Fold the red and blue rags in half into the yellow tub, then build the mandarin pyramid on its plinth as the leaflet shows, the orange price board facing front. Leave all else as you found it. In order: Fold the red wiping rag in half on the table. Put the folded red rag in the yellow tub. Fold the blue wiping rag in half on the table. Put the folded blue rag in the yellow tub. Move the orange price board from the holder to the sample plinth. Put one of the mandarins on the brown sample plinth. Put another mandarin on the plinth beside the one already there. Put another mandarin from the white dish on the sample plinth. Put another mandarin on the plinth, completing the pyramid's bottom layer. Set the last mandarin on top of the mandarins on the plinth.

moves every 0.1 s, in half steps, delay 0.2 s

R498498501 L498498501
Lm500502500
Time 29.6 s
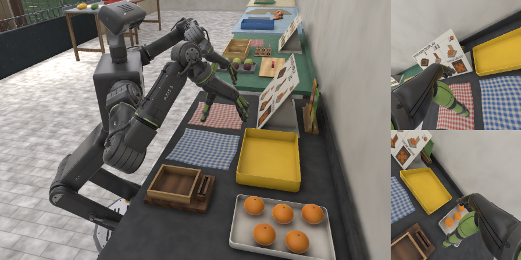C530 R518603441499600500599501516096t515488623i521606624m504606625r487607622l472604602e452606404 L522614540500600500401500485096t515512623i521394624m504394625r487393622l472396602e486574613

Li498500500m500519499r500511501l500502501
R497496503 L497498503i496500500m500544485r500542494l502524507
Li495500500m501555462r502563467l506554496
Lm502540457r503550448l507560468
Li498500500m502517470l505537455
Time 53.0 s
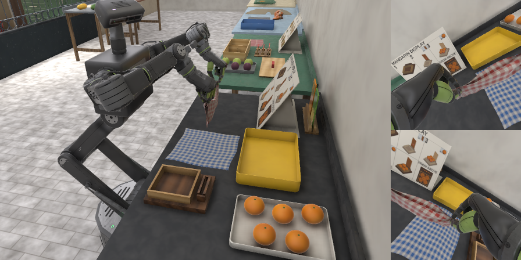C530 R507622510503598517597501478000t516538624i517552624m507545563r490543556l478542552e439582443 L518622561496598483403500523000t516462623i517447624m506455562r490457556l478458551e501586651

R552504453498500491500 L553504454497500487500
R566504441497502487500 L567506443496500483500
R574504435497502484500t500506498i501494498 L574506435495502481500
R575504434496500483500t499502501i499501502m500499511r500497510l501497508 L575506434495502481500e520510442
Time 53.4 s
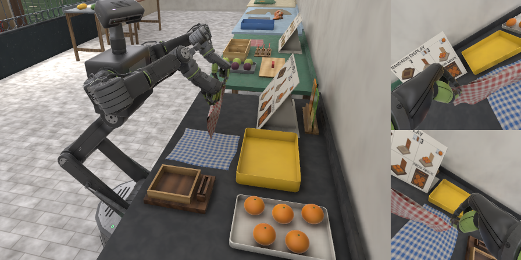C530 R514622504507598516598497478000t516539623i517550624m507545563r490543556l478542552e439585442 L526622555501598482403505523000t516462623i517447624m506455562r490457556l478458551e504587646

R575504434495500484500i499500501 L576506435495500481500e517506442
R574504435495502484500t500503500r500499508 L576504435494500479500e515508442
R575504437496502483500i501496499 L576506435494500479500
R569504442497500484500t500505499m500500499r500500499l500500499e514514504 L569506442495500481500
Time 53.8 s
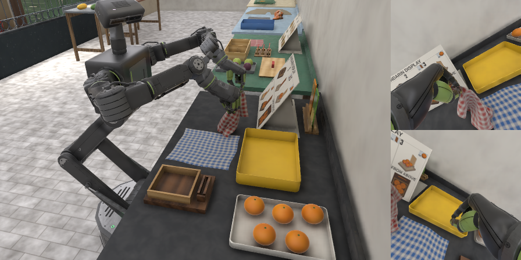C530 R532624490517598513596486478000t515539625i516552626m507543572r490540564l479539558e439589441 L543624540514597479404519523000t516462623i517447624m506455562r490457556l478458551e509589634

R540500467t500506498 L539502466
R509496492499502496500t500507498i500496498m500500497r500500497l500501498 L509498492498500494500
Rm500500497l501501498 L497496505497500497500
Ri501495498m500500497r500501498l501501498 L497496505
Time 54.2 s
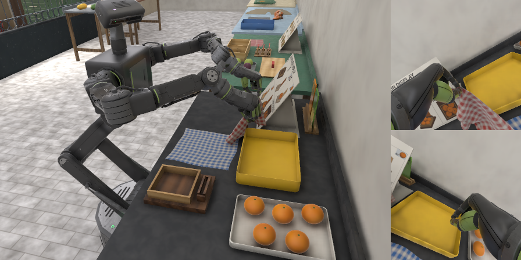C530 R546626478526596512595477478000t515539625i517551625m507543573r490540565l478539559e442592441 L558626528525594477407530523000t516462623i517447624m506455562r490457556l478458551e511592623

Rm500500497r500501498l500500498
Ri501495499r500501498
Rl500500499
hold
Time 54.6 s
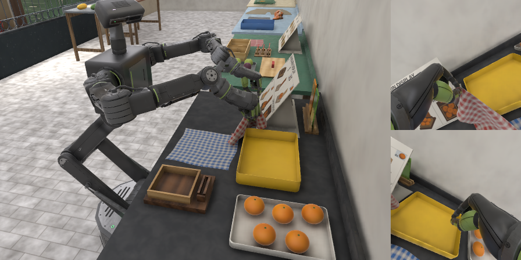C530 R546625478527596511594476477000t515540624i517552625m507544569r490541562l479540556e441592441 L558625529526594476408531522000t516462623i517447624m506455562r490457556l478458551e511592623

Rt501504498
hold
Ri501496498
hold
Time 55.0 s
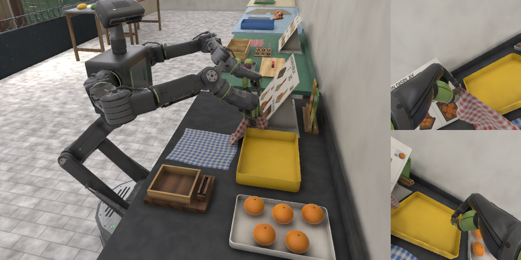C530 R546625478527596511594476477000t515540624i517551626m507544568r490541561l478540555e441592441 L558626528526594476408531522000t516462623i517447624m506455562r490457556l478458551e511592623

hold
Rt500504499i500499500 L498496504
R498486501m500500501r500500501l500500501 L498488504
R500466503i500500499 L500466503
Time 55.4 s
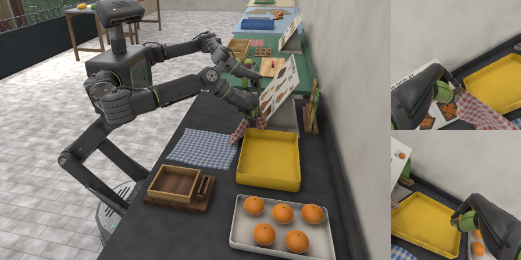C530 R546625478527596511594476477000t515538624i518549625m507544568r490541561l479540555e441592441 L558626528526594476408531522000t516462623i517447624m506455562r490457556l478458551e511592623

R498440504t500505498 L500442503
R497416505r500500499l501500499 L498416504
R485416517500500503500t500503499i500501500r500500499l501500499 L487416516501500504500t501488496i502509497m500500501e488456502
R459450541502500509500t500490501i498515503m500500501r500499501l501500501 L463448540503500510500t500503500i500495501m500500503r500502502l500501501e487464529
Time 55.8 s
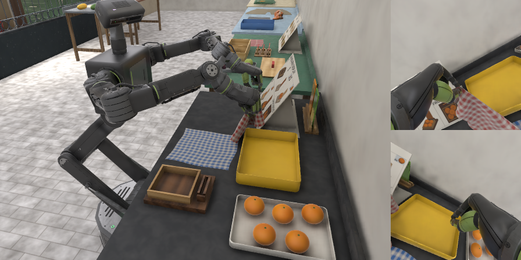C530 R546619478527596511594476477000t514538624i517549625m507544569r490541562l478540556e442590442 L558619529526593476408531522000t516462623i517447624m506455562r490457556l478458551e510590623

R436488564503502513500t500474501i497535503m500500504r500499503l500499503 L441488561503502516500t499522502i498475503m500501509r500502507l501502506
R429516571504502515500t500468500i498535502m500500505r500499505 L432516568505502519500t499532501i498466501m500501506l501502505
R427534572504502515500i499528498r500500502 L430534569505502519500r500501504
R427540569504502515500r500500502l500500502e496492501 L429538568505502519500m500500505r500500502l500500502
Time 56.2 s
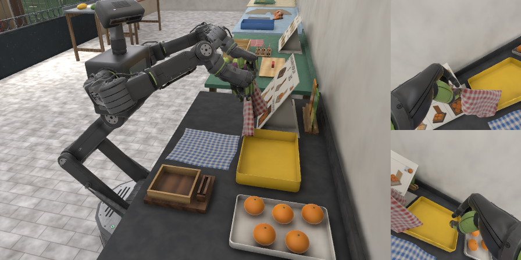C530 R538608485522597512595481476009t514528625i516561628m507543571r490540563l479540557e441584444 L550608536519595477406525523004t516467624i517440625m507456566r490459559l478459553e508583629

R429540568504502515500i500506497 L430538567506502521500i500496500r500500502
R430536567504502515500t501499500 L432538565505502519500r500500502l500500502e481512559
R437532559504500515500 L440534559504502517500r500500502l500500502
R451524545503500510500 L456524544503502513500r500500502
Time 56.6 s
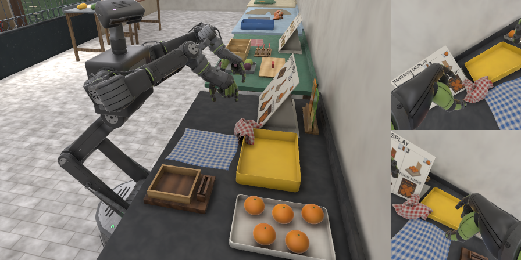C530 R522616501512598515596492474046t514505624i515588626m507543574r490540566l479539559e440582443 L535616551506598481404511525044t515493624i515413625m507457574r490459563l478460557e505586643

R469516528501500507500t500501500 L470514527505500509500
R486506511 L486506511l501501501
R497500503501500502500t500501500 L496500501
hold
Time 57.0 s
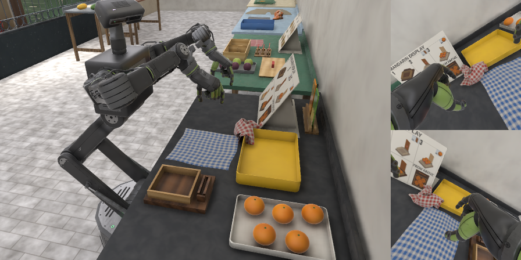C530 R511621511505599516596499473046t515505624i515588626m507543574r490540566l479539560e442581445 L525621561496598483404501526045t515494624i515412626m507456575r490460566l478460559e502588652

hold
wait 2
L497498500
hold
L496498501
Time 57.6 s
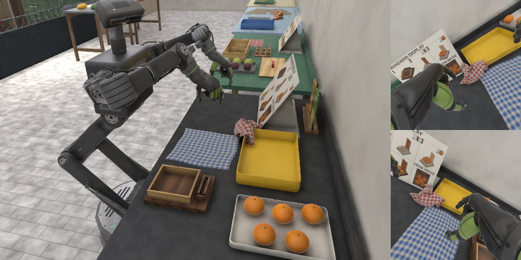C530 R510622511504598517596500473045t515506624i515588626m507543574r490540566l479539560e442581445 L524622561496599484404500526045t515494624i515412626m507456575r490460566l479461560e502588652

hold
hold
L509512498t500496500i500503500
L522530495t500488500i500511500
L535548492498500501500i500511500
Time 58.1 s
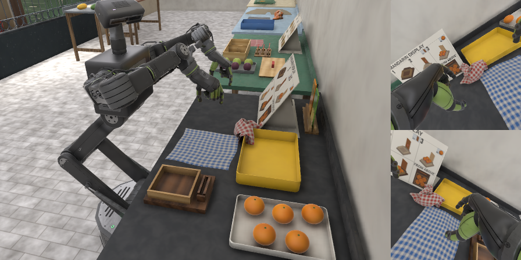C530 R510622511504598517596500473045t515506624i515588626m507543574r490540566l479539560e442581445 L524622561496599484404500526045t515494624i515412626m507456575r490460566l479461560e502588652

L545560489498498501500t500496500i500503500m500500499l500500499
L550568488t500499500i500503500m499500500l500499500
L552570488t500499500i500505500e512530483
L552572488499498498500t500492499i501512498m500500498r500500498l500500498
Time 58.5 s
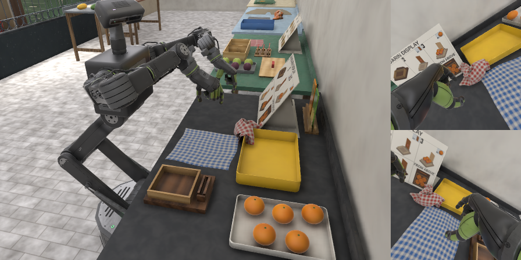C530 R510622511504598517596500473045t515506624i515588626m507543574r490540566l479539560e442581445 L531632559495598483403499526029t515483624i515422626m507456574r490460566l479461560e504594650

L552570488t500498500i500503500m501500500r500501500l500501500
L550568488500498500500i500497500m500500501
L545560489r500500501l500500501
L532544492
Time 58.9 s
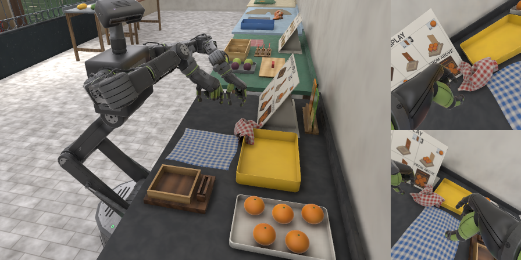C530 R510622511504598517596500473045t515506624i515588626m507543574r490540566l479539560e442581445 L544648556495598483403499525021t515479624i516430625m506456573r490460565l479461559e506601647

L519526495499498498500t500501500
L510512500
L503504500
hold
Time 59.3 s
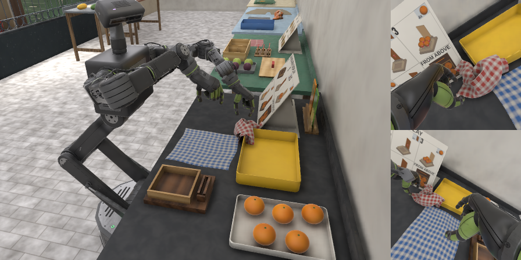C530 R510622511504598517596500473045t515506624i515588626m507543574r490540566l479539560e442581445 L551658554494598483403499524026t515482624i516425625m506457575r490460566l478461560e508607643

hold
hold
L500512497t500497500i500502500
L501530494t500491499i500507499m500500498r500500498l500500499e504508486
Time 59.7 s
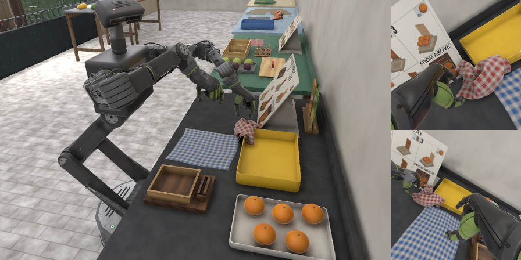C530 R510622511504598517596500473045t515506624i515588626m507543574r490540566l479539560e442581445 L552659554495598483403499524027t515482624i516425625m506457575r490460566l478461560e508608643

L499540493t500497500i500502500m500500499r500500499l501500500
L499540493502500499500t500491499i500508499m500500498r500500498l501500499
L499536496t500503501i499498501m500500501r500500501l500500501
L497530497
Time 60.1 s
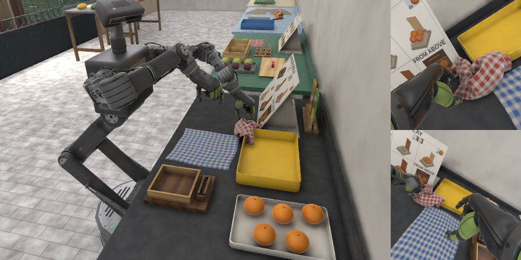C530 R510622511504598517596500473045t515506624i515588626m507543574r490540566l479539560e442581445 L553666553495598483403499524019t515476624i516428625m506457573r490460565l479461559e508609641

L497524500
L498520501i500499500
L498510501
L496508501
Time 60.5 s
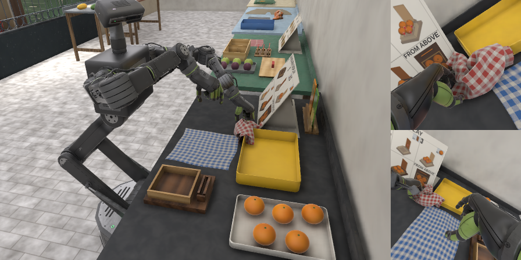C530 R510622511504598517596500473045t515506624i515588626m507543574r490540566l479539560e442581445 L553673552495599484403499523022t515479625i515427626m506457574r490460566l478461560e509613639

hold
Lt500501500
Lt500494500i500505500
L498506501
L498502501i500506500
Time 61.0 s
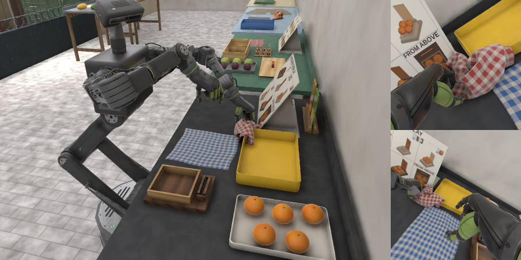C530 R510622511504598517596500473045t515506624i515588626m507543574r490540566l479539560e442581445 L553673552496598483403500523022t515479625i515427626m506457574r490460566l478461560e509614639

Lt500498499i500507499
Li500507499
Li500507499
L494502502i500506500
Li500506500
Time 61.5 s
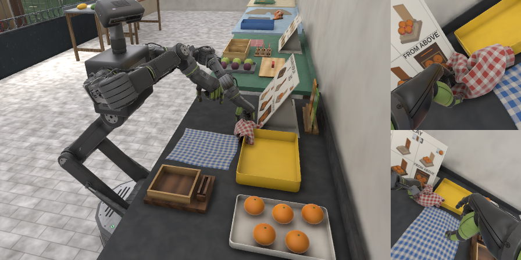C530 R511622511504598517596500473045t515506624i515588626m507543574r490540566l479539560e442581445 L553673552496599483403500523018t515477625i515431626m506457574r490460566l478461560e509614639

Li500502499
Lt500493499i501510497m500500499r500500499l501500499
Lt501486497i502515495m500500497r500500497l501500497
Lt501482496i503518495
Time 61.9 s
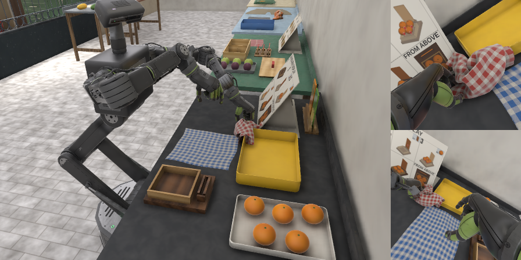C530 R510622511504598517596500473045t515506624i515588626m507543574r490540566l479539560e442581445 L553673552496599483403500523016t515476624i515433626m506457574r490460566l478461560e509614639

Lm500500497r500500497l501500497
Lt501492498m500500497r500500497l501500497
Lt501491498i501507498m500500497r500500497
Lm500500497r500500497l500500498
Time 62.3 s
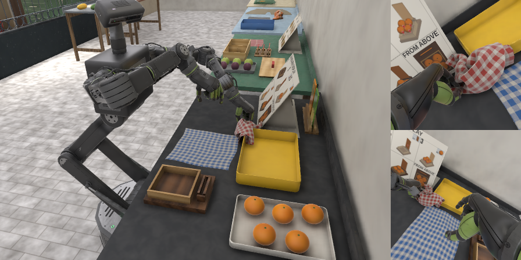C530 R510622511504598517596500473045t515506624i515588626m507543574r490540566l479539560e442581445 L552673552495599484403499523000t516464622i517448622m506457571r490460563l479461557e508614639

Lt500490497i501509497m500500497r500500497l500500498
L498500501t501489497i502510497m500500497l500499498
Lt501488496m500500497r500499498l500499498
Li502510496m500500497
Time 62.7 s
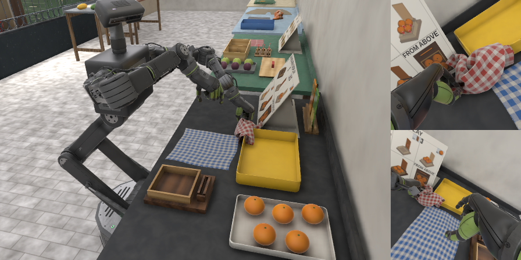C530 R510622511504598517596500473045t515506624i515588626m507543574r490540566l479539560e442581445 L552673552495599484403499523000t516464623i517448623m506456567r491460560l479461554e508614639

Lt501487496i501511496m500499498l500499499
L498498501r499499499
L497486505m500499499l500499499
L497474515t501485495i502512495r499499499l500499499
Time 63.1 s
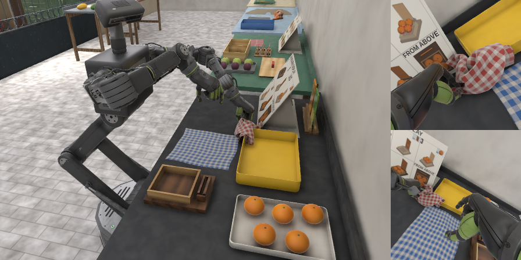C530 R510622511504598517596500473045t515506624i515588626m507543574r490540566l479539560e442581445 L553673552495599484403499523000t516464623i518449623m506456563r491459557l479460552e508614639

L496474534r500498499
L496482552498500501500
L496488562e481488549
L496490562e478486552
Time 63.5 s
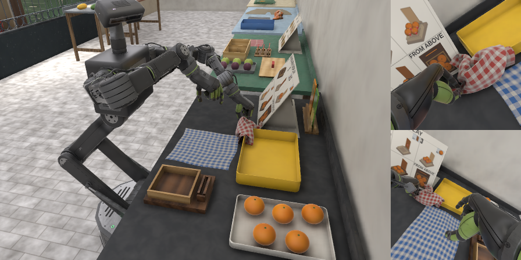C530 R510622511504598517596500473045t515506624i515588626m507543574r490540566l479539560e442581445 L552670556495599484403499523000t515464624i517449624m506455563r490458556l478458551e507612643

L494492562
L491492562
L488494561
L485496561
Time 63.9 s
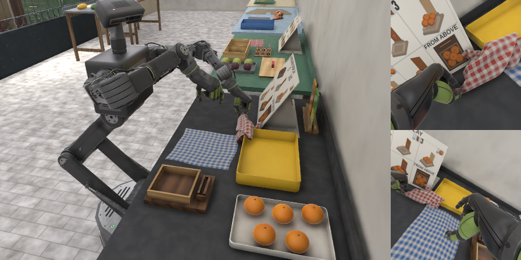C530 R510622511504598517596500473045t515506624i515588626m507543574r490540566l479539560e442581445 L551668569495598483403499523000t515464624i517449624m506455563r490457556l478458551e502610655

L481496559
L478496559
L475498559
L474498557
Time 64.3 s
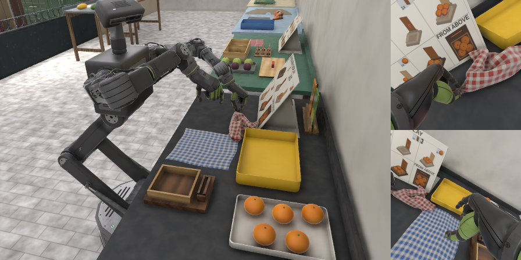C530 R510622511504598517596500473045t515506624i515588626m507543574r490540566l479539560e442581445 L548667583495598483403499523000t515464624i517449624m506455563r490457556l478458551e494610667

L474498557
L476498556
L481498549
L483498537
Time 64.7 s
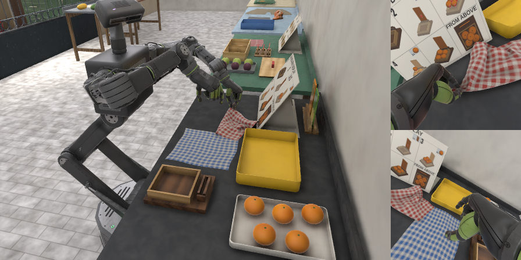C530 R510622511504598517596500473045t515506624i515588626m507543574r490540566l479539560e442581445 L543667596495598483403499523000t515464624i517449624m506455563r490457556l478458551e484609677

L491498520
hold
hold
hold
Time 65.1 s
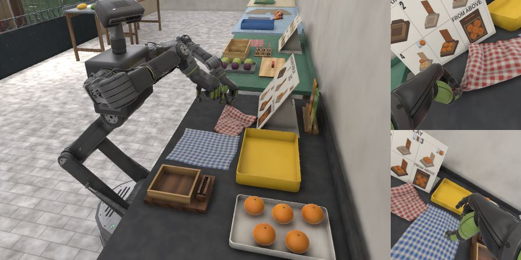C530 R510622511504598517596500473045t515506624i515588626m507543574r490540566l479539560e442581445 L540667604495598483403499523000t515464624i517449624m506455563r490457556l478458551e477609682

hold
hold
B496501500
B486505502
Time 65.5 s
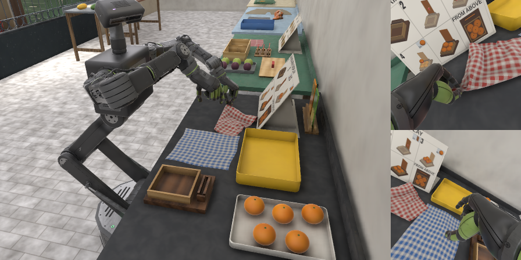C530 R510622511504598517596500473045t515506624i515588626m507543574r490540566l479539560e442581445 L540667604495598483403499523000t515464624i517449624m506455563r490457556l478458551e477609682

B472511504
B459515505
Ri500499500 B451518506
B448519506
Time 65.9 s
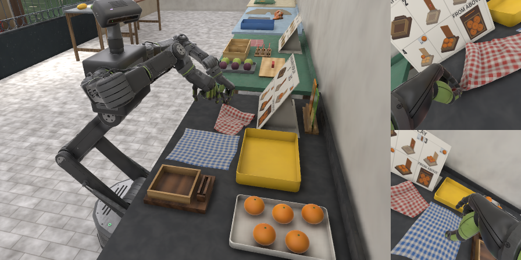C530 R504622516504598517597501474045t515506624i515588626m507544574r490540566l479539560e437581449 L533667609495598483403498523000t515464624i517449624m506455563r490457556l478458551e470609687

B450519506
B458516505
B469511504
B483506502
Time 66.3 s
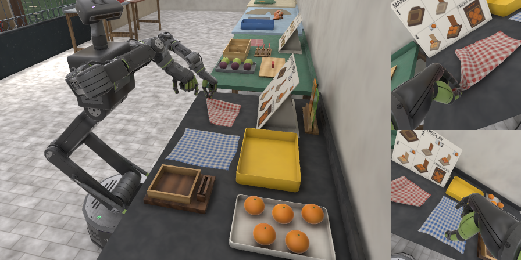C530 R484621533504598517597500476045t515506624i515587626m507544574r490540566l479539560e420581463 L512667627496598483402499521000t515464624i517449624m506455563r490457556l478458551e449609701

B496506501
B503515500
B506528499
B507539499
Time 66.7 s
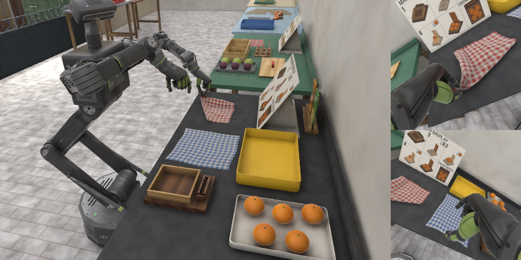C530 R480622537504598517597500476045t515506624i515587626m507544574r490540566l479539560e413581469 L507666631496598483402499520000t515464624i517449624m506455563r490457556l478458551e441609707

B506544500
B505540500
B504529500
B502514500
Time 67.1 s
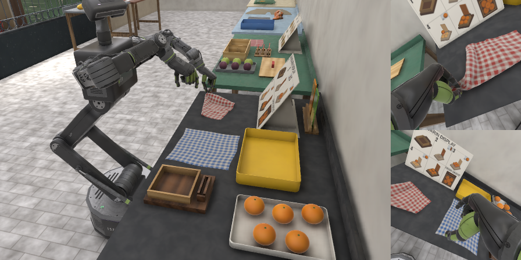C530 R487622555504599517597500476045t515506624i515587626m507544574r490540566l479539560e420581483 L514667649495598483402499520000t515464624i517449624m506455563r490457556l478458551e447609722

hold
hold
hold
hold
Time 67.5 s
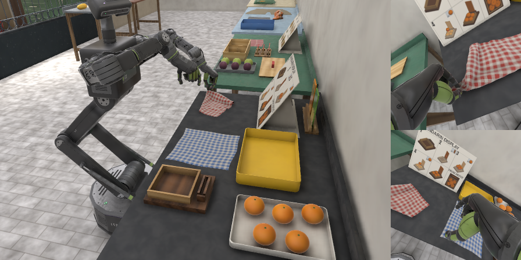C530 R489622558504598517597500476045t515506624i515587626m507544574r490540566l479539560e421582490 L516667652495598483402499521000t515464624i517449624m506455563r490457556l478458551e451609729

hold
hold
hold
hold
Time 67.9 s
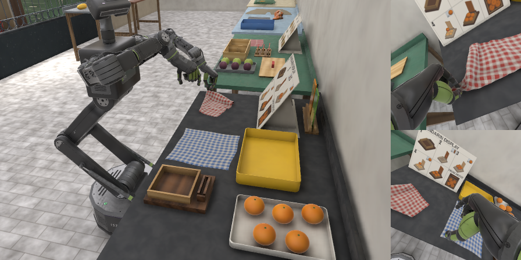C530 R489622559504598517597500476045t515506624i515587626m507544574r490540566l479539560e422581490 L516667653495598483402499520000t515464624i517449624m506455563r490457556l478458551e450609729

R511506514500496500500t500509500i500492500
R529516533502492499500t500503500i500499500
R547528552503488500500t500508500i500493500m500500498r500500498l500500498
R557536564503486500500t500503500m499500500r499500500l501500500
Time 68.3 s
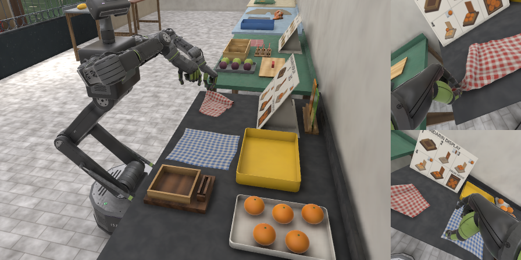C530 R491623561503598517598500478039t515510625i515583626m507544574r490540566l479539560e424581491 L516667653495598483402499520000t515464624i517449624m506455563r490457556l478458551e450609729

R565538571502484499500t500503500i500497500
R566538572502484499500t500498500i500499500m500500501r500500501l500500501
R565538574503484497500t500506500i500492499m500500499r500500499l500500499
R565538574504484499500t500503500i500498500m501500500r501500500l501500500
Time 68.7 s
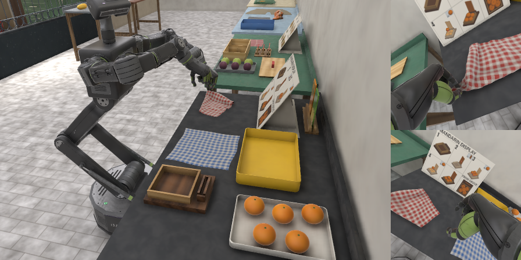C530 R502630574501598519599501488033t515514624i515579626m506543574r490540566l479539559e437585501 L516667653495598483402499520000t515464624i517449624m506455563r490457556l478458551e450609729

R566538572504482499500t500507499i500494499m500500499r500500499l500500499
R566538572503482497500t500499500i500503500m500500501r500500501l500500501
R566540572503484497500
R565538571503484497500
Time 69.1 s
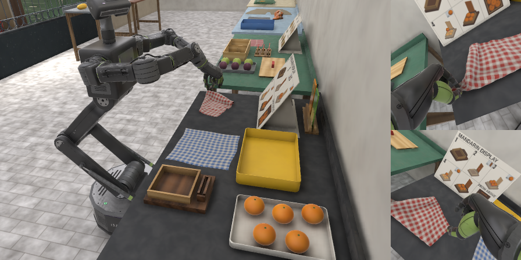C530 R519640593497598521600502503025t515519624i515574625m506543573r490540566l479539559e450591515 L516667653495598483402499520000t515464624i517449624m506455563r490457556l478458551e450609729

R564536569503484497500
R560534565503486497500
R543526547503490497500
R527514530503494497500
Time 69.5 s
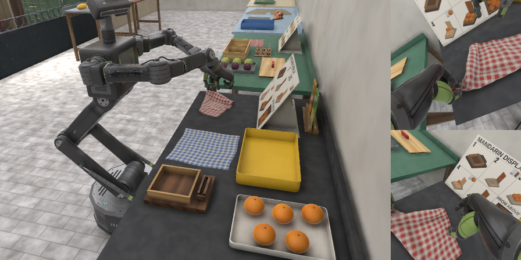C530 R533649609495597523599502515030t515516625i515578625m506543574r490540567l479539560e459599533 L516667653495598483402499520000t515464624i517449624m506455563r490457556l478458551e450609729

R514504514
R507500505502498499500
hold
hold
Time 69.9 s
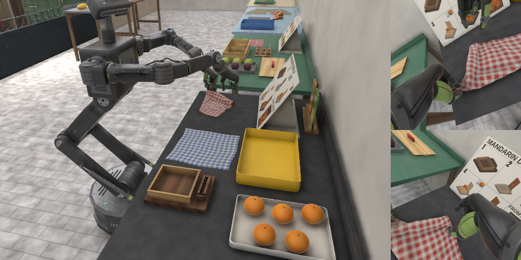C530 R539653615494597524598501519030t515516625i515578625m506543574r490540567l479539560e462604545 L516667653495598483402499520000t515464624i517449624m506455563r490457556l478458551e450609729

hold
R499510514499494498500t500506500i500495500
R501526530496486498500
R502542544495480497500i500495500
